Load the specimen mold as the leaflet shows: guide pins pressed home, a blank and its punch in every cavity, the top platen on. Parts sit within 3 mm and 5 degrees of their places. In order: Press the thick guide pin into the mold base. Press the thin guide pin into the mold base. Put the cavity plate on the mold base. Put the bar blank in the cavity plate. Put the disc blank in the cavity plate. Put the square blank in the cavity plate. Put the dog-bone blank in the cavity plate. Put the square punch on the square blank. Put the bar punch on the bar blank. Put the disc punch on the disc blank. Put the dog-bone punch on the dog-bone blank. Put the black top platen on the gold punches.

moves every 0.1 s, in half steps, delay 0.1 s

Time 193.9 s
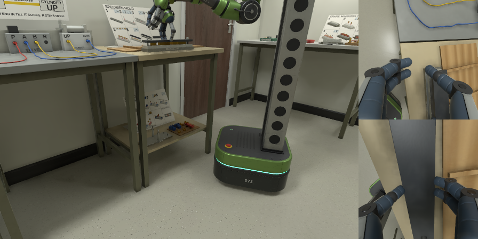C523 R482513592501600504436498577049t500468645i512534646m488534646e554445627 L463494544451587501452472583023t500521645i512480646m488480647e580480540

hold
R502498502t500524493i500478494m500479494
Rt500508499i500492499m500493499
Rt500499500i500501500m500501500
Rt500498500i500502500m500502500
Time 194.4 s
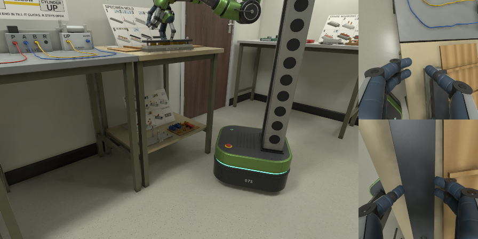C523 R482513592501600504436498577052t500466645i512535647m488535647e553444627 L463494544451587501452472583023t500521645i512480646m488480647e580480540

Rt500497500i500503500m500503500
R504498501t500497500i500504500m500504500
Rt500493500i500505500m500505500
Rt500494500i500503500m500503500
hold
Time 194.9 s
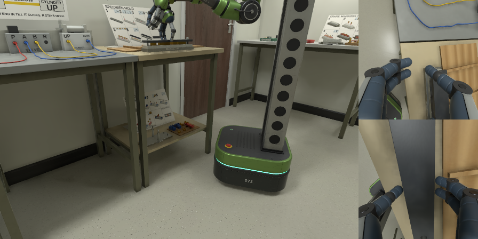C523 R482513592501600504436498577059t500462645i512539647m488539647e553444627 L463494544451587501452472583023t500521645i512480646m488480647e580480540

hold
Rt500500501
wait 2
R502478502498502502500
R503458506497506505500
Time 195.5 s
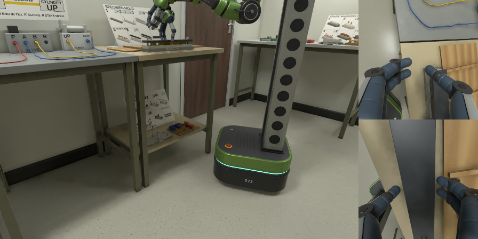C523 R482512592501600504436498577065t500459646i512540646m488540647e554445627 L463494544451587501452472583023t500521645i512480646m488480647e580480540

R506448523493516516500
R511448541489524526500
R519456572484530537500
R527460603484532546500
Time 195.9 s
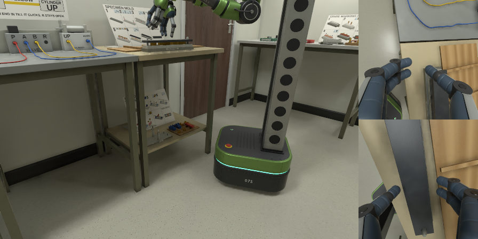C523 R483504597488599499446495584065t500459646i512540646m488540647e564457633 L463494544451587501452472583023t500521645i512480646m488480647e580480540

R533468626484532548500
R535474638486530545500
R536480640490526536500
R536484640493524530500
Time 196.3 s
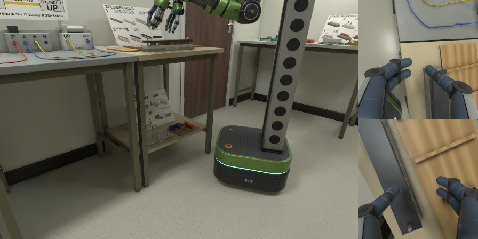C523 R487500618463593495463491592065t500459646i512540646m488540647e584471644 L464494544451587501452472583023t500521645i512480646m488480647e580480540

R536488640496524521500
R536490640499524516500
R535490638500524510500
R535488638501524508500
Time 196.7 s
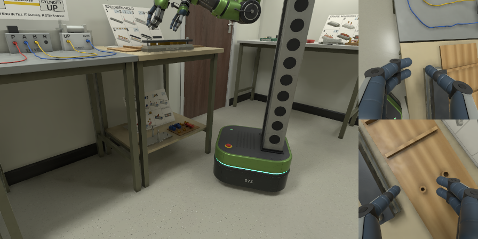C523 R491498638454589498475490596065t500459646i512540646m488540647e593475649 L463494544451587501452472583023t500521645i512480646m488480647e580480540

R535488638503524506500
R535490638505524503500
R535490638504524501500
R535490636504524499500
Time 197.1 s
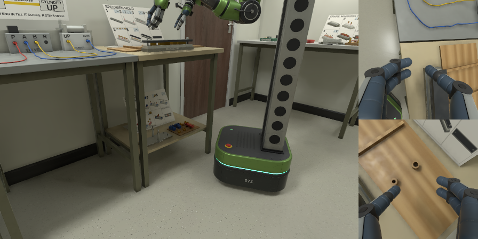C523 R497496664451587506490488599065t500459646i512540646m488540647e600477655 L463494544451587501452472583023t500521645i512480646m488480647e580480540

R535490634506524499500
R532488630506524499500
R529490615506522501500
R523492593504518501500
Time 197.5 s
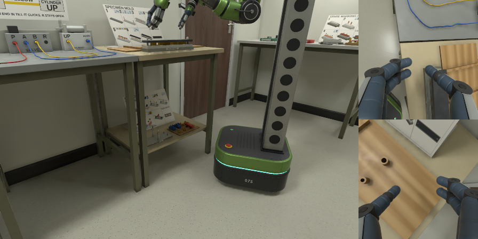C523 R502494686453587514503486599065t500459646i512540646m488540647e601477660 L463494544451587501452472583023t500521645i512480646m488480647e580480540

R517494562
R510496533502506500500
hold
hold
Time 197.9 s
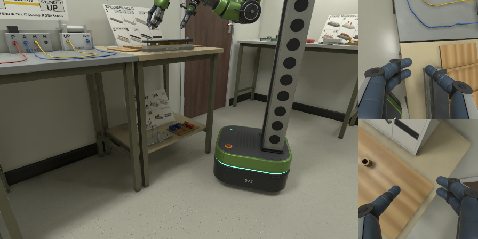C523 R504494694453587517508485598065t500459646i512540646m488540647e601477662 L463494544451587501452472583023t500521645i512480646m488480647e580480540

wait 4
R500498498
hold
R500498498
hold
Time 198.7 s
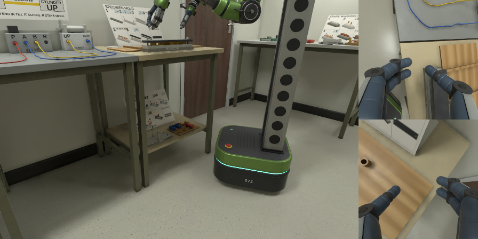C523 R504494694453587518508484598065t500459646i512540646m488540647e601477662 L463494544451587501452472583023t500521645i512480646m488480647e580480540

hold
L504480499t500502500i500498500m500498500
L507462495t500510500i500490500m500490500
L519442480t500513500i500487500m500487500
